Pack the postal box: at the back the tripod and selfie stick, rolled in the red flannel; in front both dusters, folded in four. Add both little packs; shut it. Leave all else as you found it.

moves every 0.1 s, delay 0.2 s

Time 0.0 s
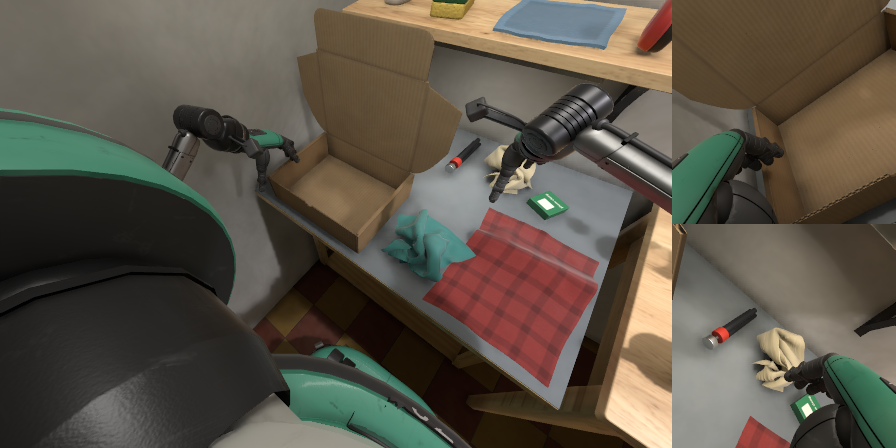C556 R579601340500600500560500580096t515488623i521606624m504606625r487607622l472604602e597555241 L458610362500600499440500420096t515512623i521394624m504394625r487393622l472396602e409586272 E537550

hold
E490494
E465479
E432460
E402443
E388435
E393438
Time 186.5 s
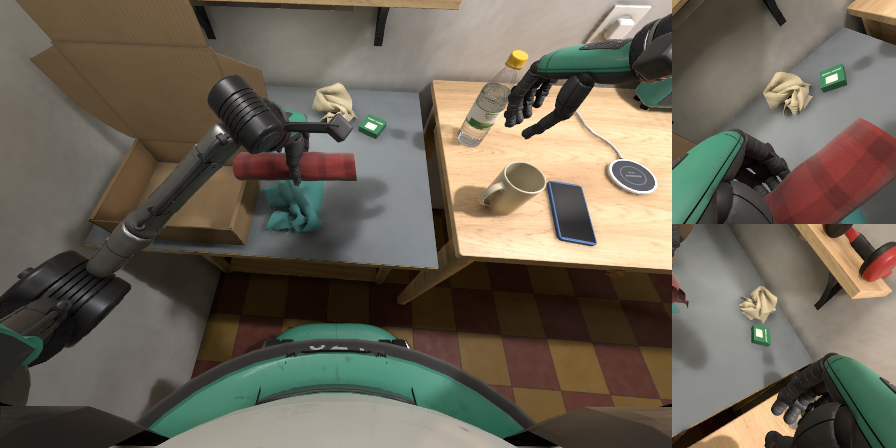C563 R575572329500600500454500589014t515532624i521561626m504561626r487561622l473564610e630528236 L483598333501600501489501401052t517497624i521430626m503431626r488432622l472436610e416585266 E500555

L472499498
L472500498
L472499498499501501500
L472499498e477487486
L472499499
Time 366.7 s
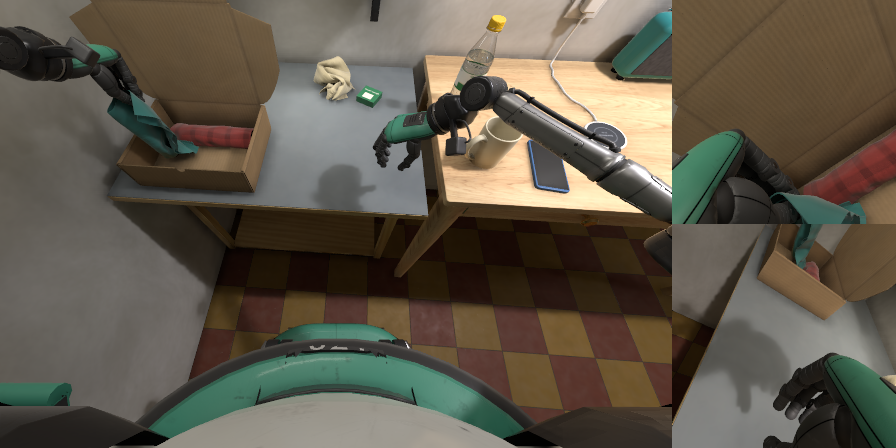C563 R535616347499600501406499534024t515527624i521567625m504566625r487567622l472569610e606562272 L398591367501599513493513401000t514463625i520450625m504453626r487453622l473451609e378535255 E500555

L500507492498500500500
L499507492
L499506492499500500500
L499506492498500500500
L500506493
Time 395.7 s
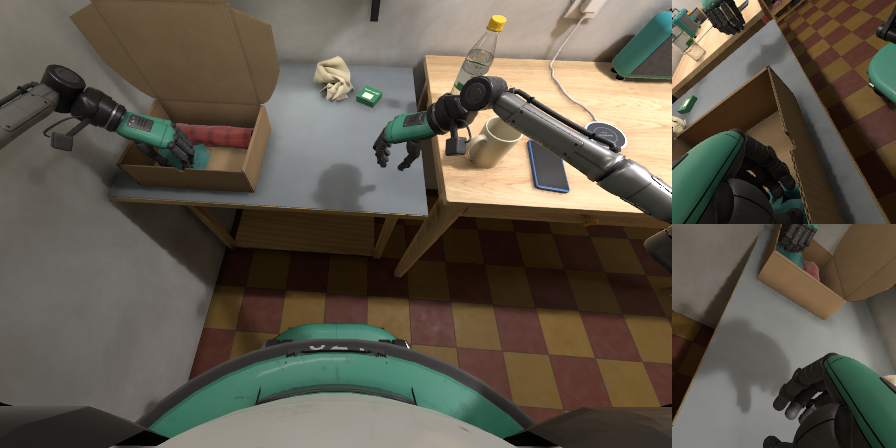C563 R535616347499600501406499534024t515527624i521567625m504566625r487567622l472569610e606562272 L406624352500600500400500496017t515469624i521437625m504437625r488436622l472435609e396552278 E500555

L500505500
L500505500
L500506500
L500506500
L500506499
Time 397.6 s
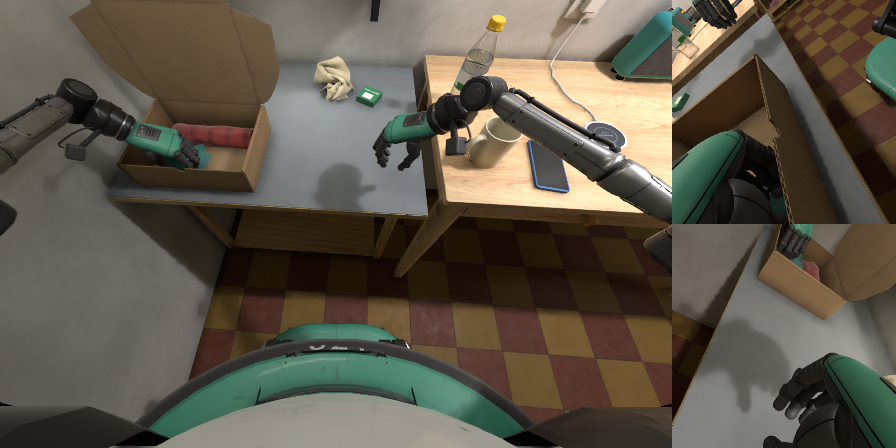C563 R535616347499600501406499534024t515527624i521567625m504566625r487567622l472569610e606562272 L406631352499600500400499497017t515469624i521437625m504437625r488436622l472435609e400554280 E500555

Lt501527498i500483500m500485500r500487500l500483500
L499500500t500527497i500484500m500483500r500484500l501487500
L499500500t500521497r500487500
L499500500500500499500t499503500l501498499
Lt499492502l500497499
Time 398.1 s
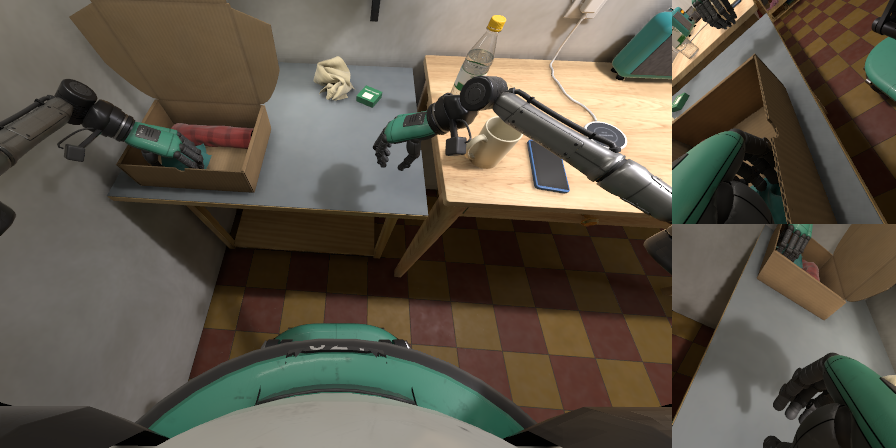C563 R535616347499600501406499534024t515527624i521567625m504566625r487567622l472569610e606562272 L405631352499600500400499497068t516499623i521415625m504417625r488418622l472412609e400555280 E500555

Lt499489502
Lt500493501
L499500500
hold
hold
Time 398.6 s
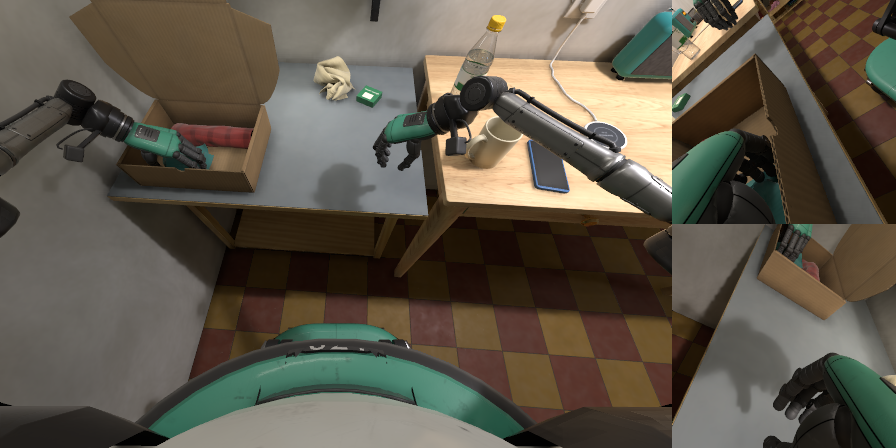C563 R535616347499600501406499534024t515527624i521567625m504566625r487567622l472569610e606562272 L405631352500600500400500497073t515498624i521410625m504410625r488409622l473408608e400555280 E500555

L499500500
hold
hold
L499500500499500500500
hold
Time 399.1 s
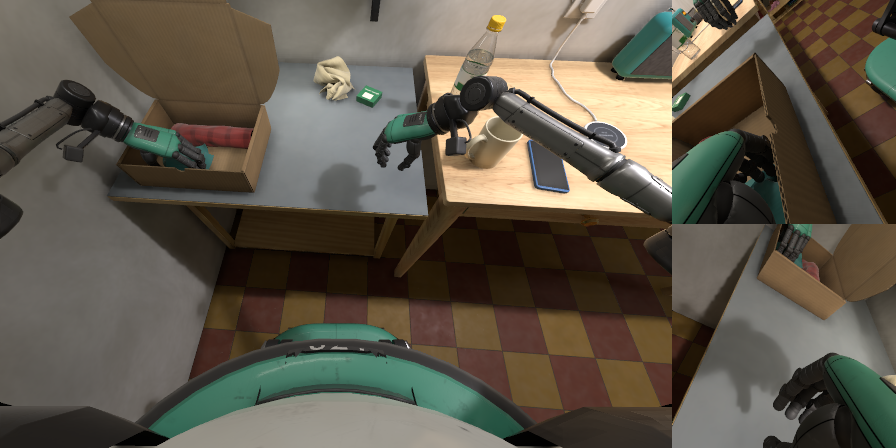C563 R535616347499600501406499534024t515527624i521567625m504566625r487567622l472569610e606562272 L405631352500600500400500497072t515497624i521410625m504410625r488409622l472408608e401555281 E500555

L499500500500500500500
hold
hold
L500498499t500498500i500501500m500501500l500501500
L500490500500499500500t500492500i500507500m500506500r500505500l500506501
L500482500t500493500i500506500m500511500r500511500l500507501
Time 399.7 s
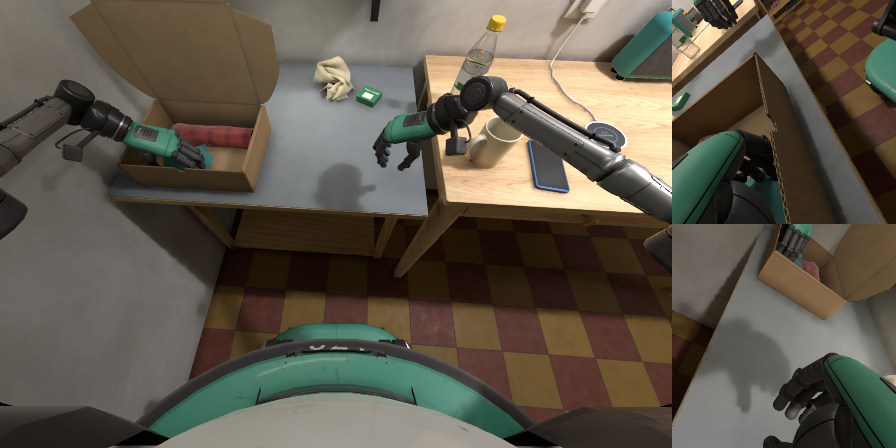C563 R535616347499600501406499534024t515527624i521567625m504566625r487567622l472569610e606562272 L404631352500600500400500497072t515497624i521410625m504410625r488409622l472408608e402555281 E500555

L500478500500498500500t500494500i500505500m500505500l500507501
L500478500500498500500t500495500i500505500m500505500r500504500l500505500
L500480501t500497500i500502500m500501500r500504500l500505500
L500482502500498500500t500488500i500506500m500504500l500504500
L501483502500492500500t500499500i500501500m500501500r500501500l500501500
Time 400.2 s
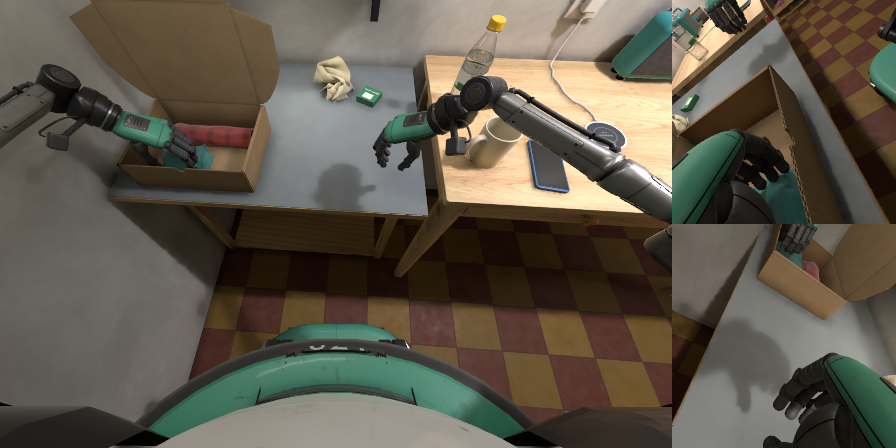C563 R535616347499600501406499534024t515527624i521567625m504566625r487567622l472569610e606562272 L404623352500600500400500494057t515489624i521417625m504418625r488419622l473417609e396552277 E500555

L501484501500487500500t500490499i500506499m500504499l500499500
L501486501500484499500t500503500i501500500m500500499l500498500
L501487502500484499500i500499500m500499500
L502487502500484500500m500499501
L502487502501484500500e487491485
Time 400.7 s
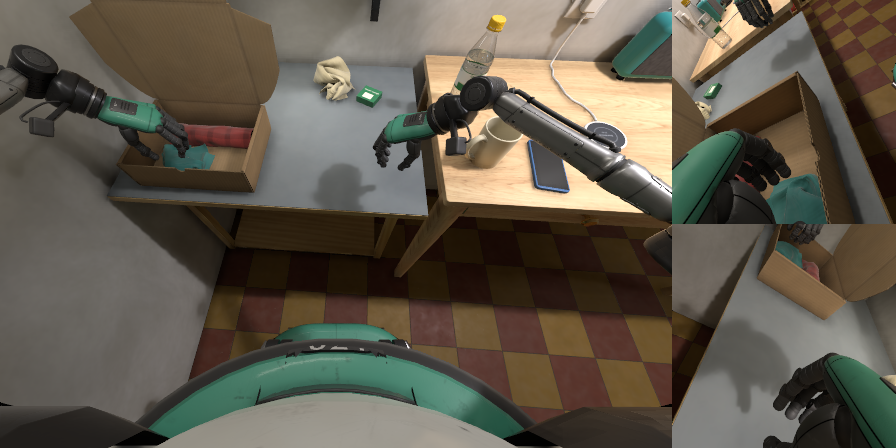C563 R535616347499600501406499534024t515527624i521567625m504566625r487567622l472569610e606562272 L404614353500600500403500478043t515481624i521423625m504422625r488421622l472419609e389548271 E500555

L502488502501484500500e488489486
L502488502500484499500
L502489502500485499500
L501490502500485500500
L501490501500484500500
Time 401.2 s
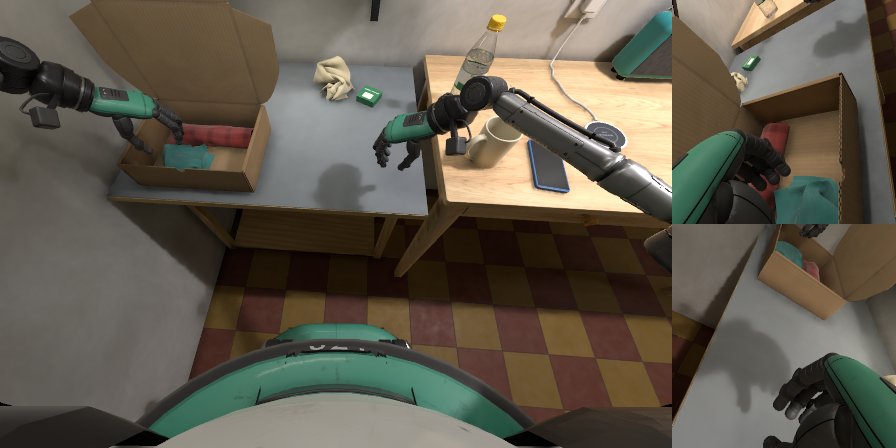C563 R535616347499600501406499534024t515527624i521567625m504566625r487567622l472569610e606562272 L405607354500600500414500450049t515485624i521421625m504421626r488421622l472418609e383544264 E500555

L501490501500484500500
L500490500501484500500
L500491500501483500500
L500491499500483499500
L500492499500483499500
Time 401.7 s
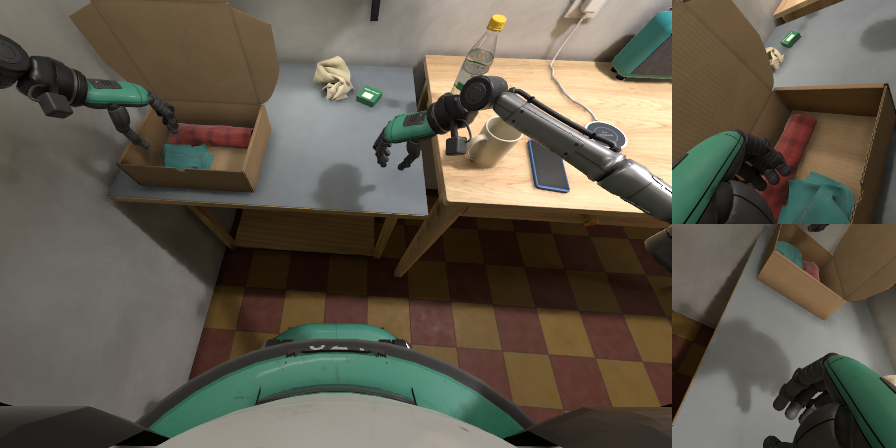C563 R535616347499600501406499534024t515527624i521567625m504566625r487567622l472569610e606562272 L406602355500600500432500427049t515485624i521421625m504421626r488421622l472418609e380540257 E500555

L500492498500482500500
L500493498500482500500
L501493498500483500500
L500494498500484500500
L500496498500490500500
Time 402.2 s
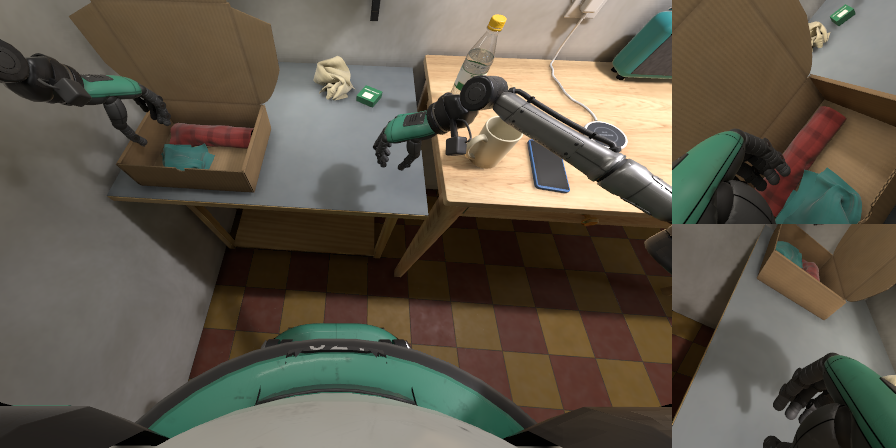C563 R535616347499600501406499534024t515527624i521567625m504566625r487567622l472569610e606562272 L406598354500600500459500409049t515485624i521421625m504421626r488421622l472418609e377537252 E500555

hold
hold
hold
L496505506500498502500t500495500i500505500m500505500r500505500l500504500
L491509512501497505500
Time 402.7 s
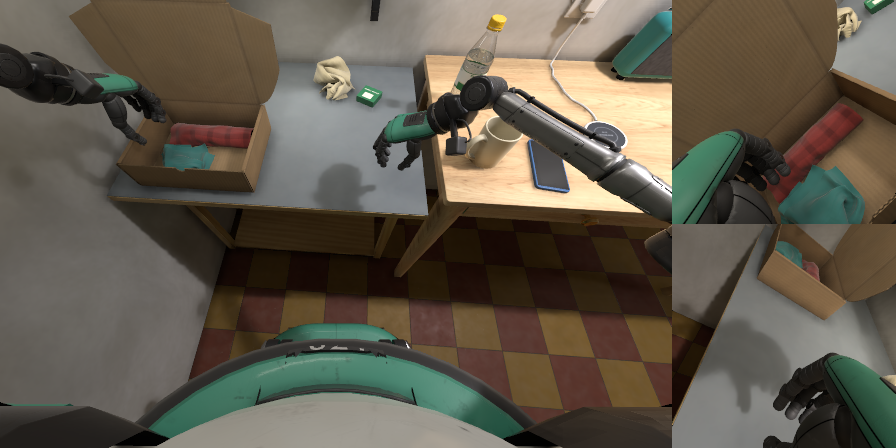C563 R535616347499600501406499534024t515527624i521567625m504566625r487567622l472569610e606562272 L406597354500600500474500404049t515485624i521421625m504421626r488421622l472418609e376536250 E500555

L489512514501497506500m500506500r500506500l500504500
L489512514501496506500t499500500i501500500m500501500l500504500
L491511513501496506500t500493499i500503500m500502499
L491511511501497506500t500499500i500501500m500501500l500501500
L492511510501497506500t500494500i500503500m500503500l500501500
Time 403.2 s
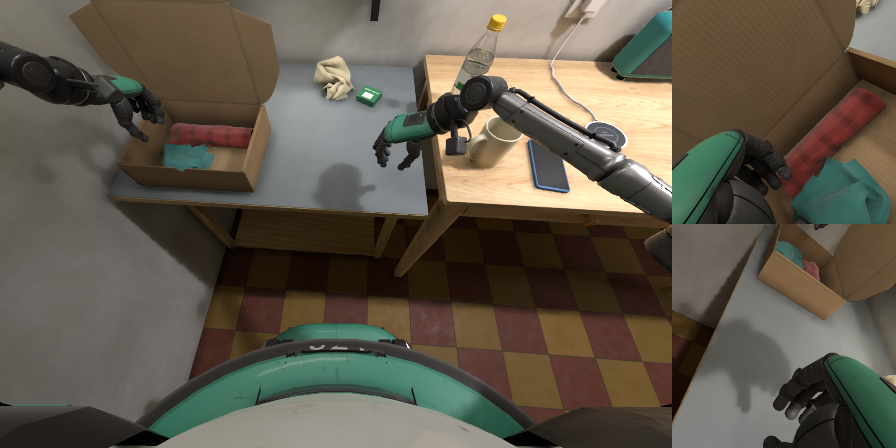C563 R535616347499600501406499534024t515527624i521567625m504566625r487567622l472569610e606562272 L401602360491600501479499402040t515481624i521425625m504427626r488427622l472424609e378538255 E500555

L492511510501496506500t501487497i500507499m500505499
L493511508502496506500t500498500i500501500m500501500e504502509
L494512507502497506500t500504500m500498500
L494511506501497506500t499509502
L495512504501496506500
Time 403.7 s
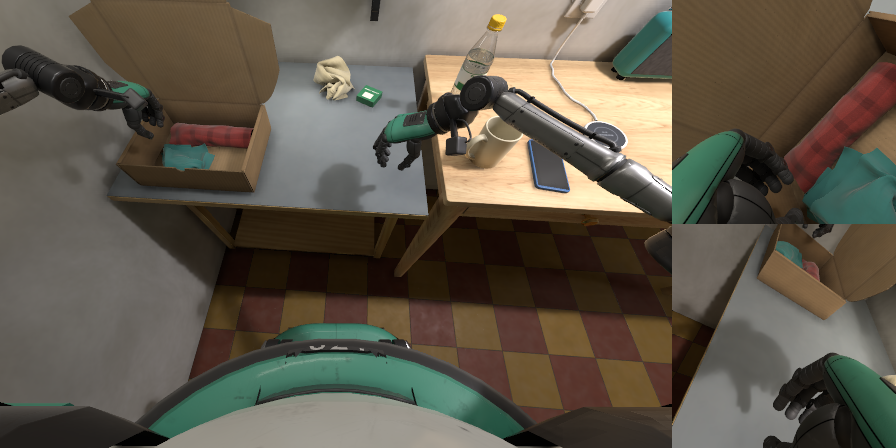C563 R535616347499600501406499534024t515527624i521567625m504566625r487567622l472569610e606562272 L396608365481598502486499401026t516471623i521430625m504430625r488427622l472425609e381541260 E500555

L496511503501497505500
L496511503501498504500
L496512502500499504500
L497512502500499504500
L498511502501498504500
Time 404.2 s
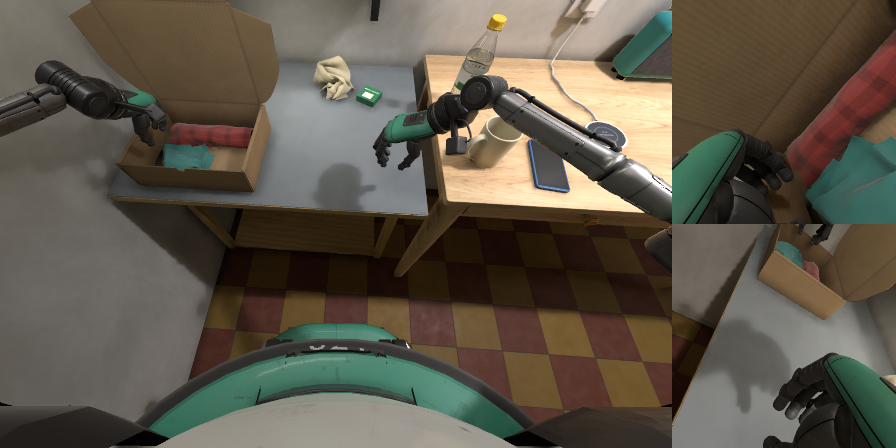C563 R535616347499600501406499534024t515527624i521567625m504566625r487567622l472569610e606562272 L393614368472596502491500400036t515479625i521428625m504428625r488427622l472425609e383543263 E500555

L499510501501498504500
L499510500
L500509499
L500509499
L500508500
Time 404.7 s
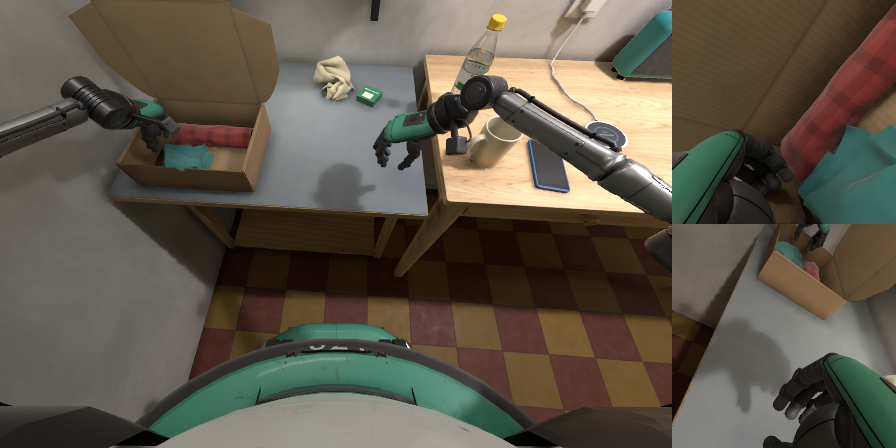C563 R535616347499600501406499534024t515527624i521567625m504566625r487567622l472569610e606562272 L392620368466594502493500400036t515479625i521428625m504428625r488427622l472425609e385546265 E500555

L500507500
L500507500
L500507500
L500506500
hold
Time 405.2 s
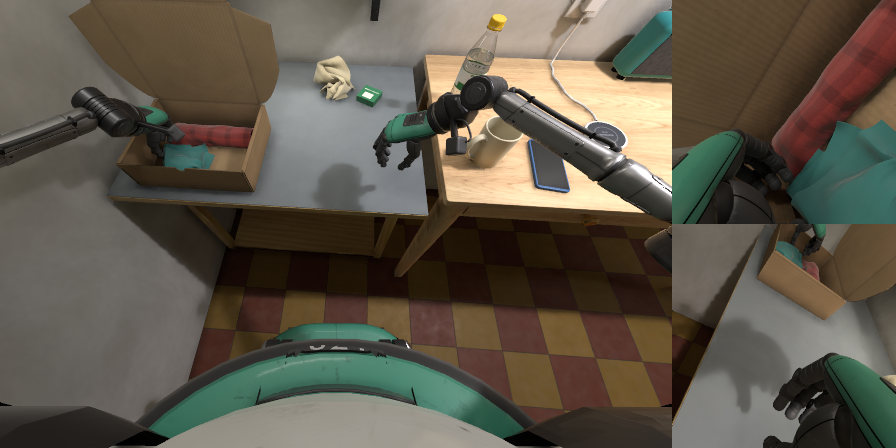C563 R535616347499600501406499534024t515527624i521567625m504566625r487567622l472569610e606562272 L392625368466594502493500400036t515479625i521428625m504428625r488427622l472425609e386548266 E500555

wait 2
Lt500498500r500501500
L500500500t500494500i500504500m500505500r500506500l500505500
Lt500494500
Lt500494500i500504500m500505500r500506500l500505500
Lt500495500i500504500m500505500r500506500l500505500
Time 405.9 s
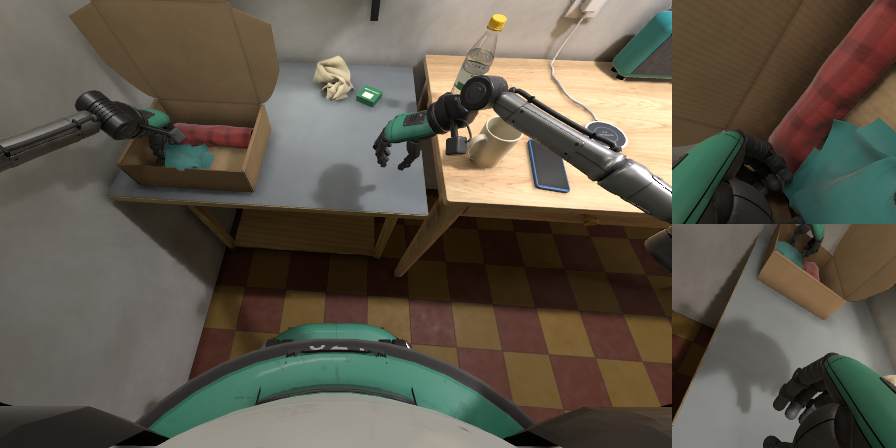C563 R535616347499600501406499534024t515527624i521567625m504566625r487567622l472569610e606562272 L392626368466594502493500400031t515476625i521430625m504430625r488430622l472428609e386549266 E500555

Lt500495500i500504500m500505500r500506500l500505500
Lt500496500i500504500m500505500r500506500l500506500
Lt500495500i500504500m500505500r500506499l501506500
Lt500495500i500504500m500505500r500506499l501506500
Lt500495500i500504500m500505500r500506500l500506500
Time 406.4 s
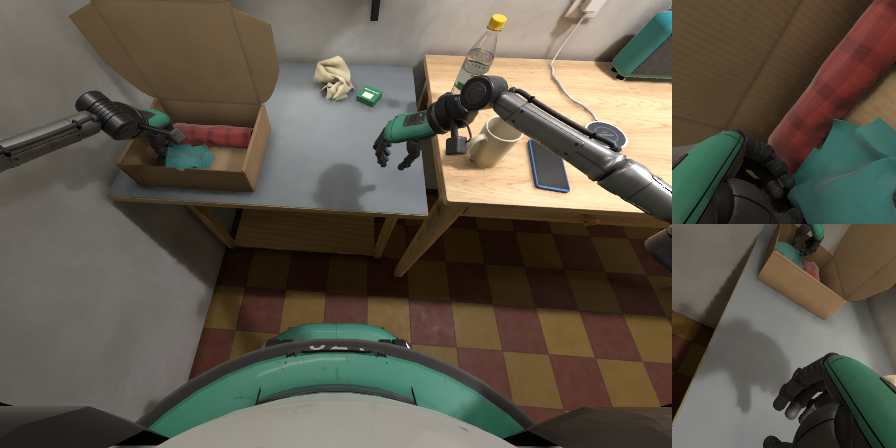C563 R535616347499600501406499534024t515527624i521567625m504566625r487567622l472569610e606562272 L392626368466594502493500400017t515468625i521436625m504437625r488439622l472436609e386549266 E500555

Lt500495500i500504500m500505500l500505500
Lt500495500i500504500m500505500r500505500l500506500
Lt500495500i500505500m500505500r500506500l500506500
Lt500494500i500505500m500505500l500506500
Lt500494500i500505500m500505500r500505500l500505500
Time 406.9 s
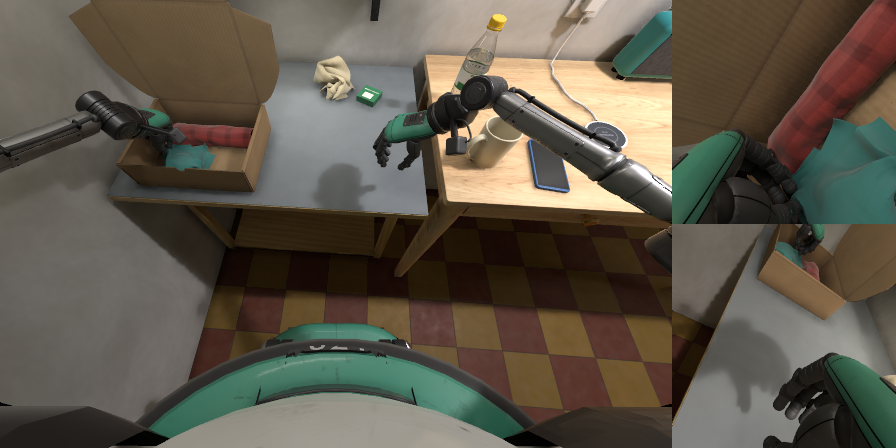C563 R535616347499600501406499534024t515527624i521567625m504566625r487567622l472569610e606562272 L392626368466594502493500400003t515461625i521442625m504445625r488447622l472445610e386549266 E500555

Lt500494500i500505500m500505500
Li500506499m500505499
Li500507499m500504499
Li500507498
Lt501490497i500504499
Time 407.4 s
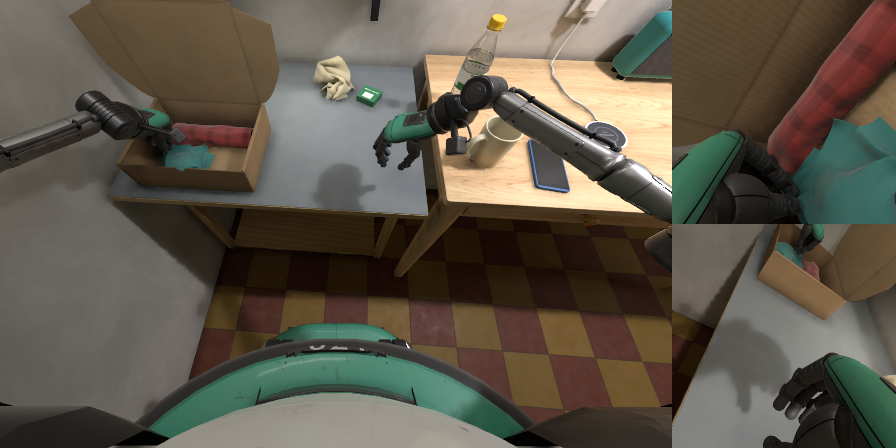C563 R535616347499600501406499534024t515527624i521567625m504566625r487567622l472569610e606562272 L392626368466594502493500400000t515457626i521447626m504451626r488453622l472451610e386549266 E500555

Lt502478492i499509496m501506497
Lt504468486i498514493m501508495
Lt504467485i498516493m501509495
hold
Lt504471486
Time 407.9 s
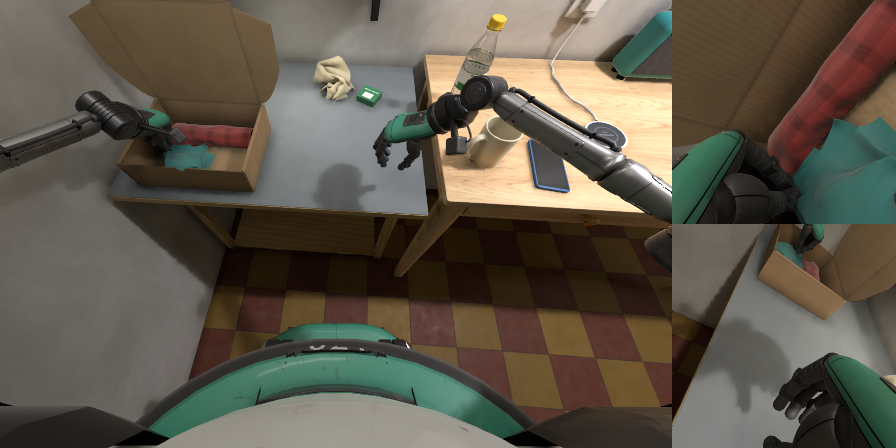C563 R535616347499600501406499534024t515527624i521567625m504566625r487567622l472569610e606562272 L392626368466594502493500400000t514453625i522448626m504451626r488453622l472451610e386549266 E500555

Lt503480489i494511494
Lt503485491i494509495
hold
Li496511495
hold
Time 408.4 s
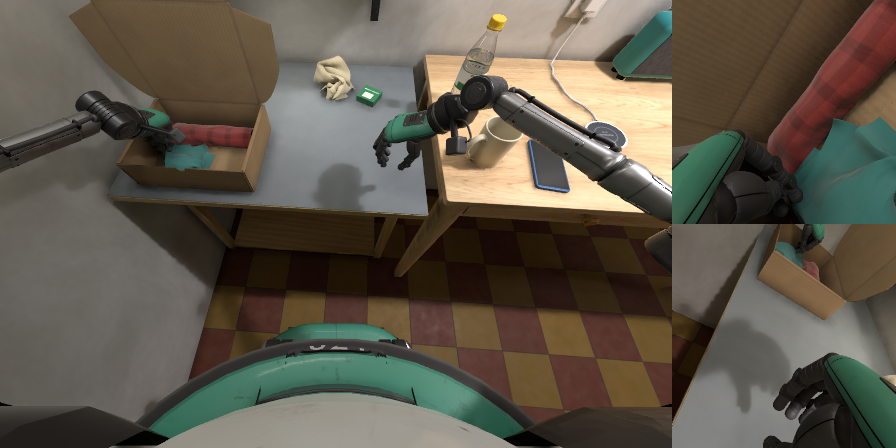C563 R535616347499600501406499534024t515527624i521567625m504566625r487567622l472569610e606562272 L392626368466594502493500400000t515438619i524453624m504456623r488453622l472451610e386549266 E500555

Lt503487493i496510496
Li495509496
hold
Li495511495
Li497512494
Li498513494
hold
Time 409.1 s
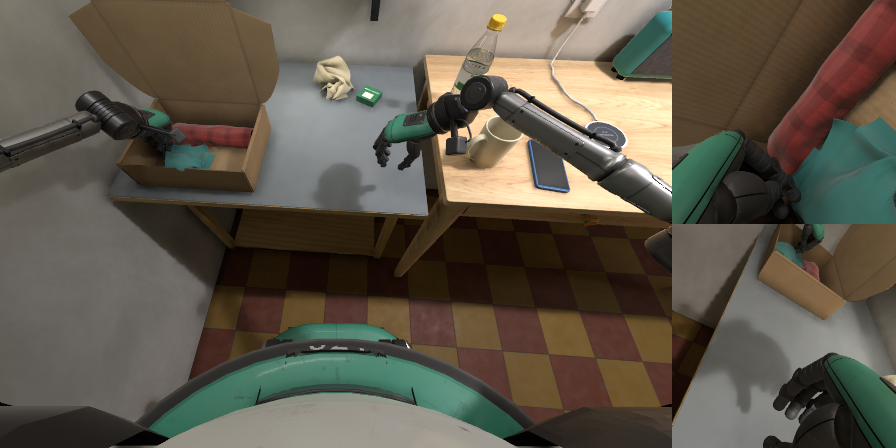C563 R535616347499600501406499534024t515527624i521567625m504566625r487567622l472569610e606562272 L392626368466594502493500400000t513438619i521451625m504459621r488453622l472451610e386549266 E500555

Li495509495
Li495509496
hold
Li499512495
hold
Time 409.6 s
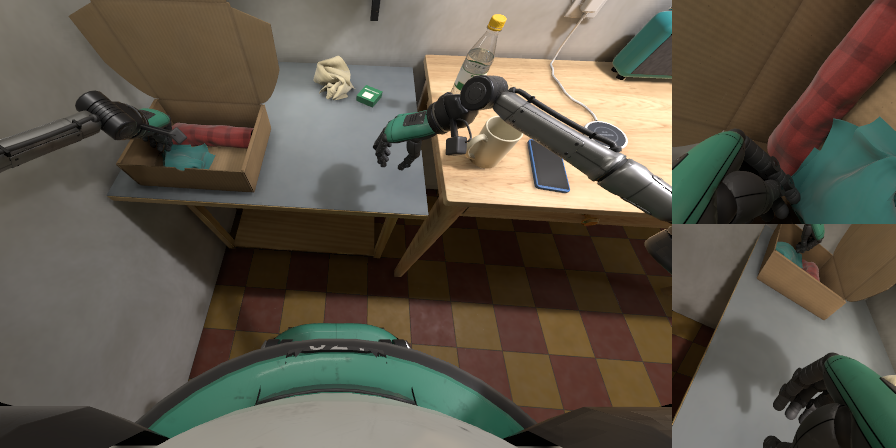C563 R535616347499600501406499534024t515527624i521567625m504566625r487567622l472569610e606562272 L392626368466594502493500400000t513437618i522452624m504458622r488453622l472451610e386549266 E500555

Li495510495
hold
hold
Li496511495
hold
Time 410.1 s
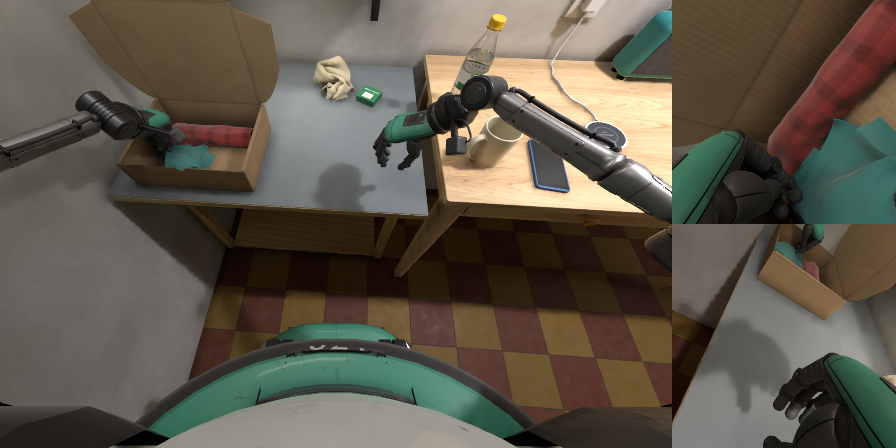C563 R535616347499600501406499534024t515527624i521567625m504566625r487567622l472569610e606562272 L392626368466594502493500400000t514436618i523452624m504458622r488453622l472451610e386549266 E500555

hold
Li500513494
hold
hold
hold
hold
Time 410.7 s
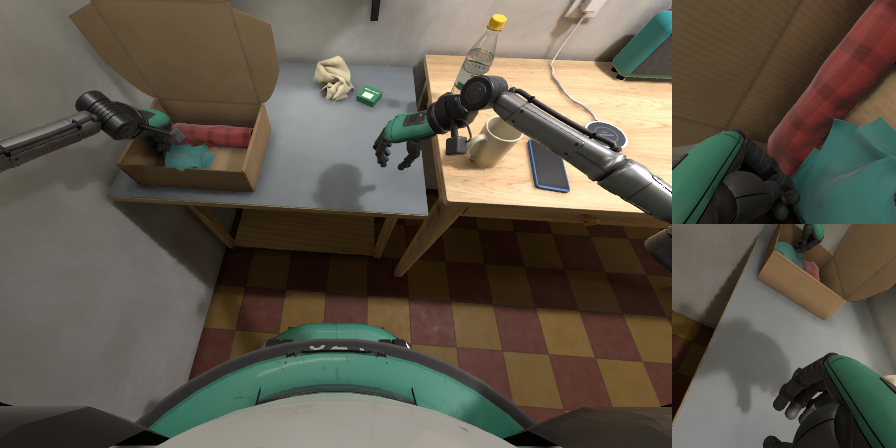C563 R535616347499600501406499534024t515527624i521567625m504566625r487567622l472569610e606562272 L392626368466594502493500400000t513436618i521452624m505460621r488453622l472451610e386549266 E500555

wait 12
L500495499500505500500t505490494i498511494
L501491498500511500500t504501500i499504498m499493503r499494501l499495500
L500489497500513500500t503517505i500489501m498482505r499483502l498487501
L500491497500512500500t501534507i501479502m498476505r500482500l500481500
L500494497500512499500t501534507i501479502m499475506
L500496497500513499500t500535510i502479503m498477506r501493499l501492499
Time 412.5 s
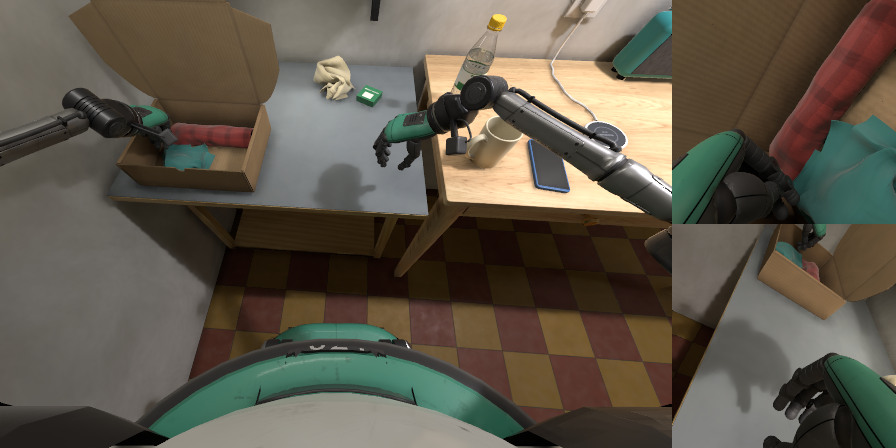C563 R535616347499600501406499534024t515527624i521567625m504566625r487567622l472569610e606562272 L392623368467594506481500402000t512436617i521453623m505459620r487447623l471446610e384547264 E500555

L500498496499514499500m497476508r500494499l501495499
L500500495499515499500t499533512i502477505
L500502495500515499500t498534512i502479504m497479507
L500503495500515500500i503479505m497480508
L500503496499516500500i503480505m497481507l500499500
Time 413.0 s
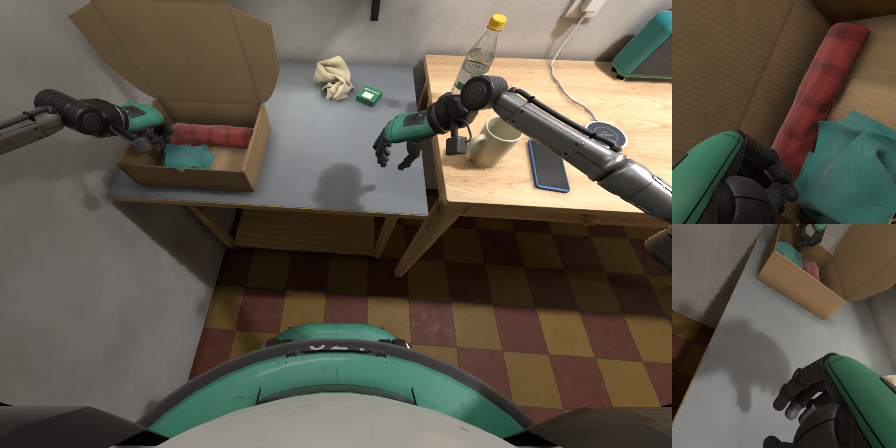C563 R535616347499600501406499534024t515527624i521567625m504566625r487567622l472569610e606562272 L393621366471595513457500410000t514438614i521451619m504455615r487431621l472429609e382544261 E500555

L500502497499515499500t497534511i503479507m497482508e501500501
L500503498500509499500t497533510i503479507m498483507
L500504500t497531509i503483506m498486506
L501506500500501500500t499517502i500495502m499491503
L500506500t501509501i499499501
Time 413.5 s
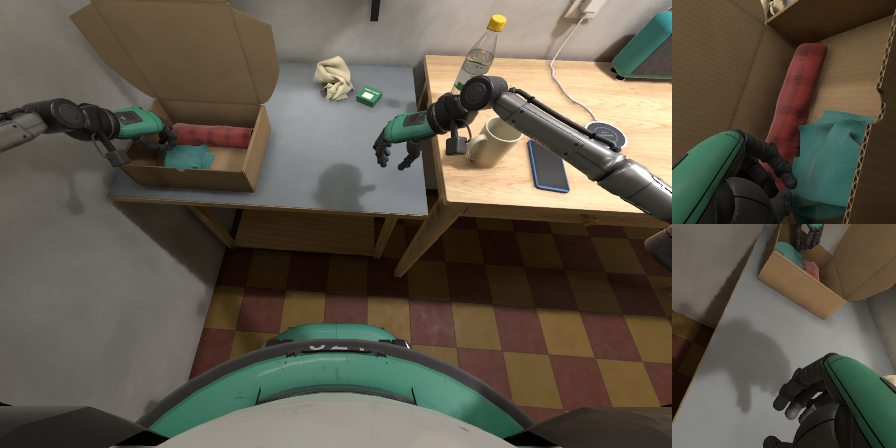C563 R535616347499600501406499534024t515527624i521567625m504566625r487567622l472569610e606562272 L393623365476595520436500423010t512461623i524433624m502438622r487430621l472428609e382545261 E500555

L500507500t501505500i498501500
L500507500t502501500
L500508499i498501500
L500508499
L500505500t501500500i499501500
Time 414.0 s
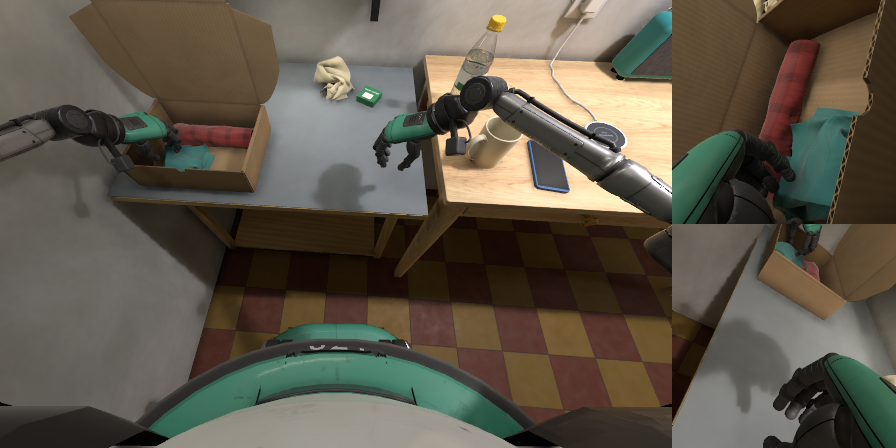C563 R535616347499600501406499534024t515527624i521567625m504566625r487567622l472569610e606562272 L393627365476595520435500424033t512477624i524429626m501429625r487430621l472428609e383547262 E500555

Lm501500500
L500500500i499501500
Lt501499500m501501500
Lt501497500i499504500m502501500r500502500l500503500
Lt501495500i500506500m502504501r500504500l500505500
L500499500t501495500i500507500r500504500l500505500
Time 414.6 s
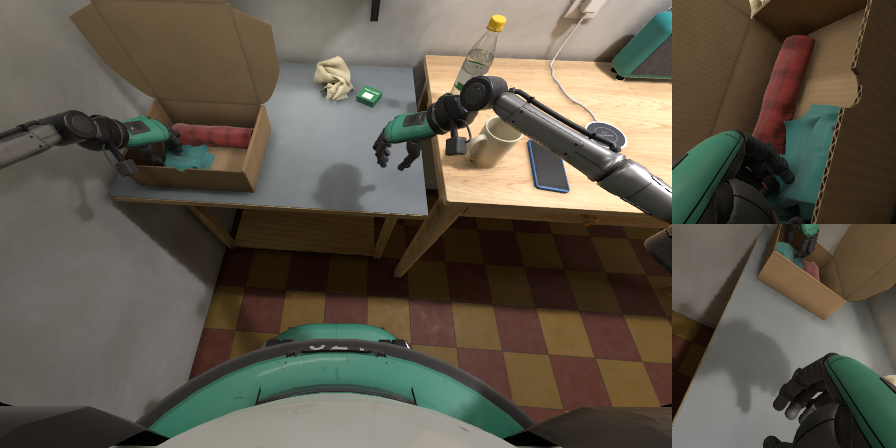C563 R535616347499600501406499534024t515527624i521567625m504566625r487567622l472569610e606562272 L393629365476595520435500424032t514477624i522430626m502429625r487430621l472428609e384548262 E500555

Lt500495500i500507500m501504501r500504500l500505500
Lt500495500i500507500m500506500r500504500l500505500
Lt500496500i500507500m500506500r500504500l500505500
Lt500495500i500507499m500506499r500504500l500505500
Lt500495500i500508500m500506500r500504500l500505500
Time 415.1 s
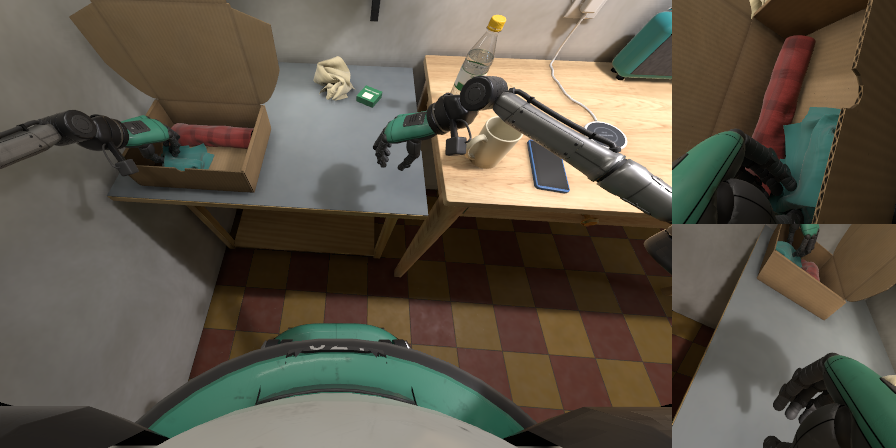C563 R535616347499600501406499534024t515527624i521567625m504566625r487567622l472569610e606562272 L393629365476595520435500424018t515470624i521439626m504435626r487435621l472435609e384548262 E500555

Lt500495500i500507500m500506500r500504500l500505500
Lt500495500i500507499m500505500r500505500l500505500
Lt500495500i499506498m500506500r500505500l501505500
Lt500494500m500506500r500505500l501505500
Lt500492500m500506500r500505500l500505500
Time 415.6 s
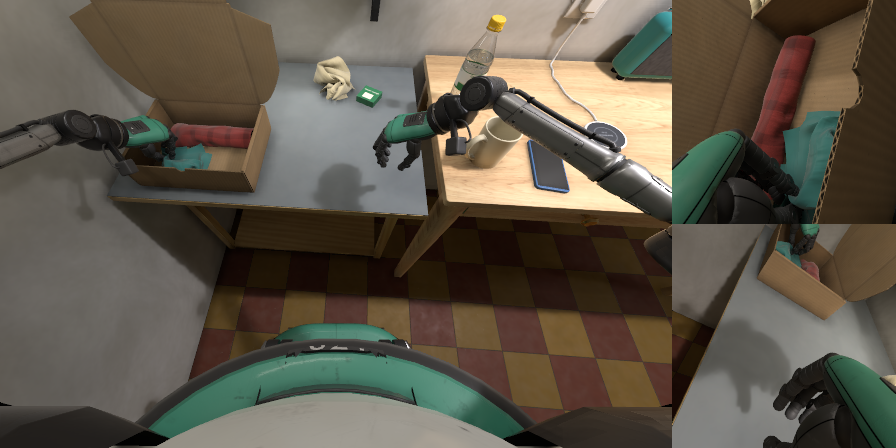C563 R535616347499600501406499534024t515527624i521567625m504566625r487567622l472569610e606562272 L393629365476595520435500424003t515464625i522449626m504444626r487442621l472443609e384548262 E500555

Lt501495499m500507499r500505500l500505500
Lt502485495i499508497m501505497r500507500
Lt503473489i499514494m501508495
Lt504465484i498518492m501509495
hold
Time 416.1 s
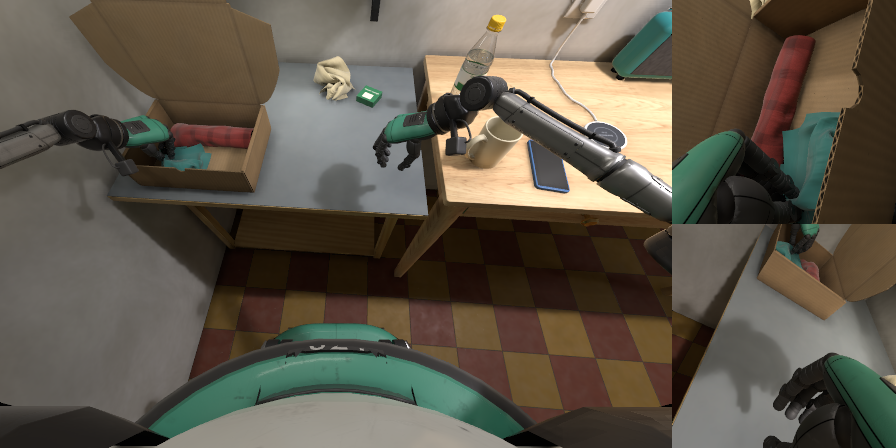C563 R535616347499600501406499534024t515527624i521567625m504566625r487567622l472569610e606562272 L393629365476595520435500424000t514463626i521449626m504450627r487450622l472450609e384548262 E500555

L500499500m501510495
hold
L500498501
hold
hold
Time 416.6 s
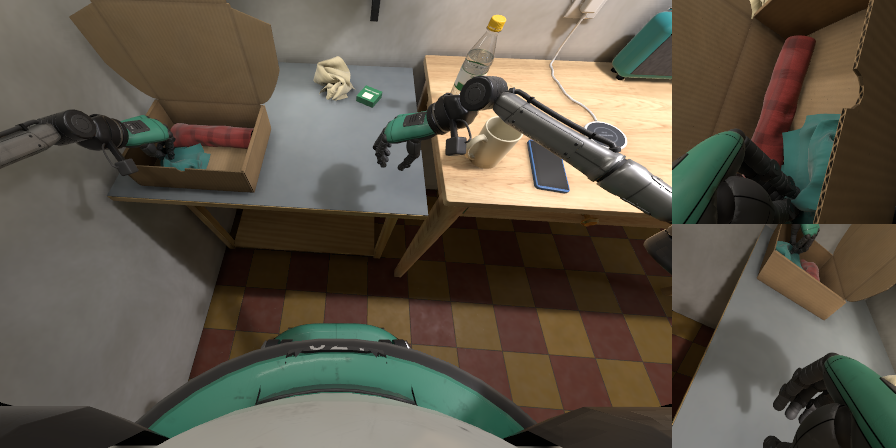C563 R535616347499600501406499534024t515527624i521567625m504566625r487567622l472569610e606562272 L393629365476595520435500424000t513461625i522450626m504449626r487453621l472451609e384548262 E500555

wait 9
L501496499500499499500
L501492498499498499500
L501490497499498499500
L500491497499498499500
L501491497
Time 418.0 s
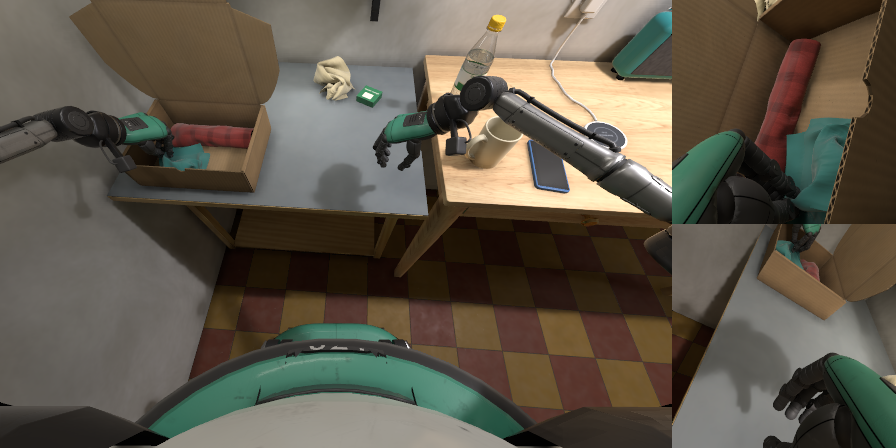C563 R535616347499600501406499534024t515527624i521567625m504566625r487567622l472569610e606562272 L393626365477595519437500423000t513461625i522450626m504449626r487453621l472451609e383547262 E500555

L501491498499499499500
L501490498499498498500
L500490498
L501491497499498499500
L502491497499498499500
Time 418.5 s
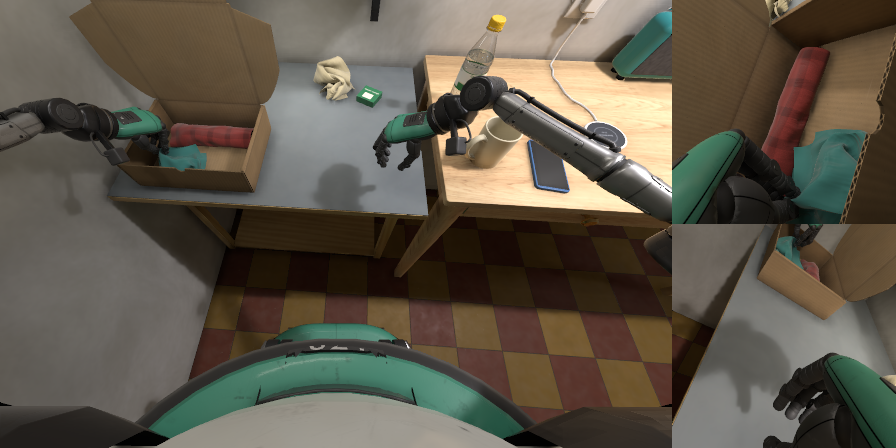C563 R535616347499600501406499534024t515527624i521567625m504566625r487567622l472569610e606562272 L394622363478596517439500421000t513461625i522450626m504449626r487453621l472451609e382544260 E500555

L501491498499498499500
L501491498
L501491498499499499500
L500491498499498499500
L500494498
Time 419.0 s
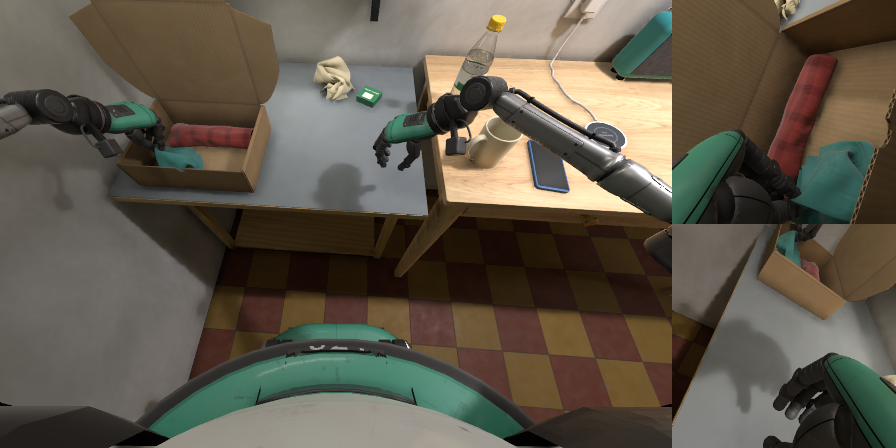C563 R535616347499600501406499534024t515527624i521567625m504566625r487567622l472569610e606562272 L394617362479597515441500419000t513461625i522450626m504449626r487453621l472451609e380542258 E500555

L500498499500500499500
hold
hold
hold
Rt500497500i500503500m500503500r500503500l500503500 L500494497500499499500
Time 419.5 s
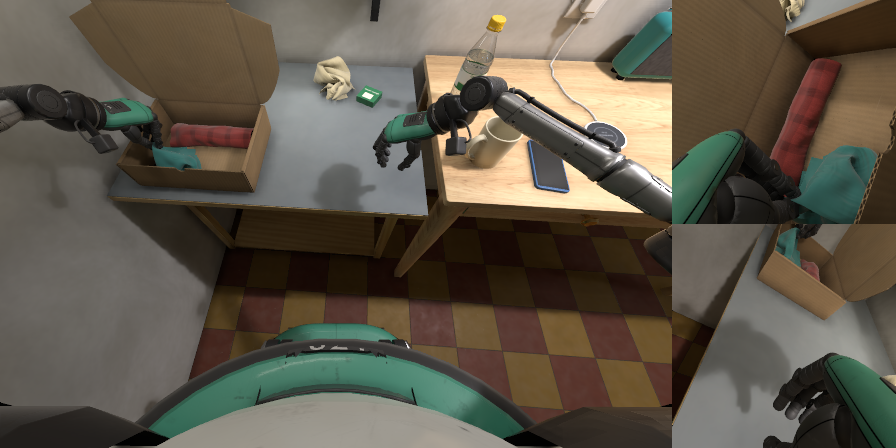C563 R535616347499600501406499534024t515527624i521567625m504566625r487567622l472569610e606562272 L394615361481597514442500418000t513461625i522450626m504449626r487453621l472451609e380541257 E500555

L500488495500498498500
R500499500500501500500i500502500 L500484495499498498500
L501484495499498497500
R501499500500501500500 L501484495500498497500
L501484495500498497500
R501498499 L501483496499498497500
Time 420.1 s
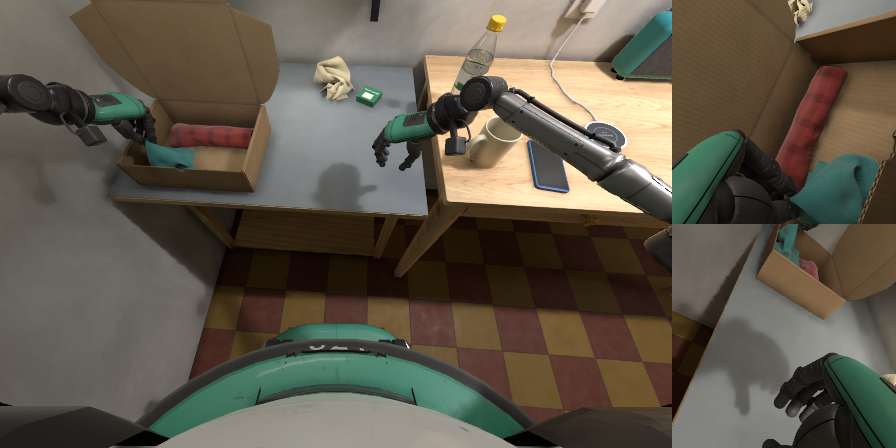C563 R535616348499600501406499535030t515524624i521569625m504569625r487569622l472572610e606562272 L394610359483598513445501417000t513461625i522450626m504449626r487453621l472451609e378539254 E500555

R501498499500501500500 L501483497499497497500
R501498500 L501483497499497497500
L501483497499498497500
R501498500 L502482498499498497500
R501498500500501500500 L502481498499498497500
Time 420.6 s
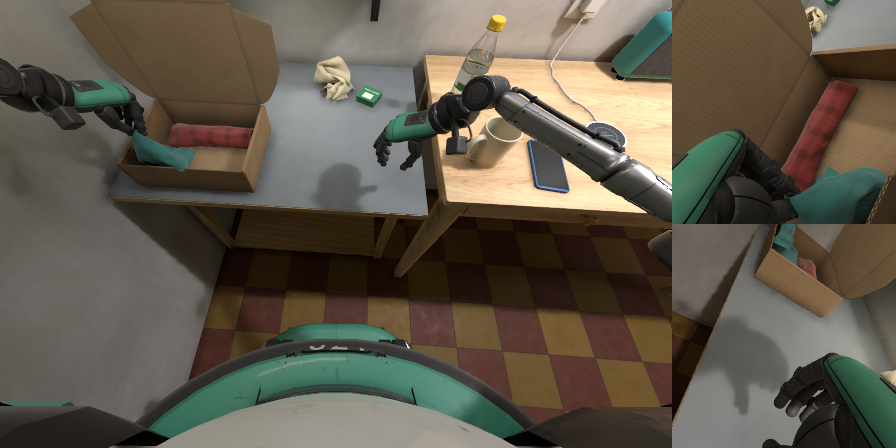C563 R535615347500600501407499537030t515524624i521569625m504569625r487570622l472572610e606562272 L395601357488599511449504414000t513461625i522450626m504449626r487453621l472451609e377536251 E500555

R501497500 L501481498500498498500
R501498500500501500500 L501482499500498498500
R502498500500502500500 L501481500500498497500
R502497499500503500500 L501480500501497496500
R502496499500503500500 L502480500501497496500
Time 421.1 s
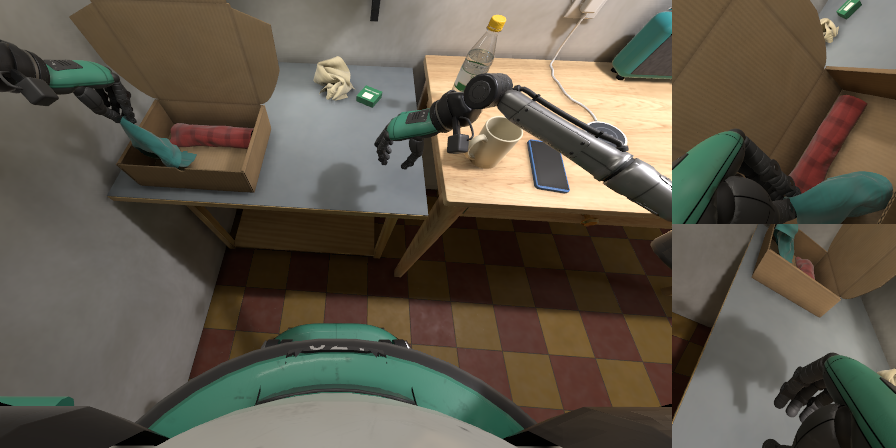C563 R536614347500600501407499538030t515524624i521569625m504569625r487570622l472572610e607562272 L396591356492599510452505412000t513461625i522450626m504449626r487453621l472451609e376534249 E500555

R502496499500503501500 L502479500502497497500
R502496499500503501500 L502478500502497497500
R503495499500503501500 L502479500501497497500
R504495499501503501500 L502478501501497497500
R503495498501503501500 L502477501502498496500
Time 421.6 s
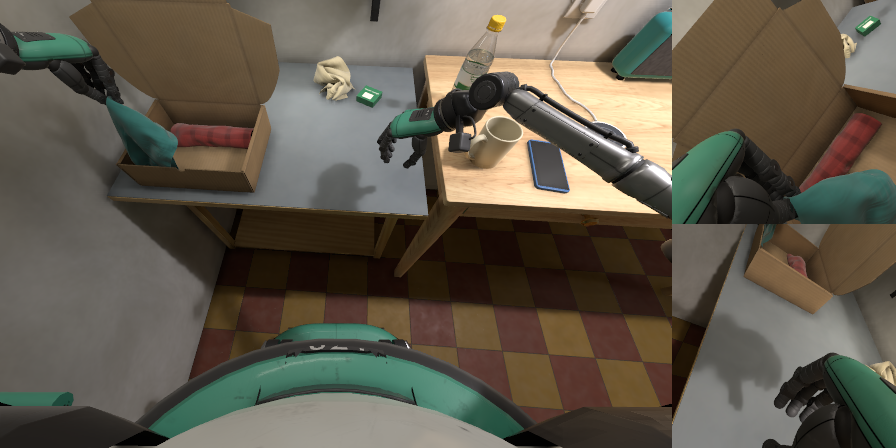C563 R537612347499600501410499543030t515524624i521569625m504569625r487570622l472572610e608561270 L397580357498599512458510410000t513460625i522450626m504449626r487453621l472451609e375532247 E500555

R503494498500503500500 L503478501502498496500
R504493498500503500500 L504478501501497497500
R504493499500503501500 L504478501501497497500
R504494499500503501500 L505477500502497497500
R505493498501504501500 L507476500503497497500
